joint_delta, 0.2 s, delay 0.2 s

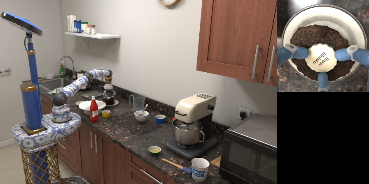R joints -14 65 8 37 -7 84 5, 656 177 67, -9 -3 -100, 97 24 -9, 47, tips 0 -35 136, 27 15 134, -26 15 132. Torso joints 575. Base. Camera -726 -1689 871, 66 68 -31, 72 -69 1

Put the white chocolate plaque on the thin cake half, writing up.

R499500500490500509499510t500495505i507504506m494504507 B500500500
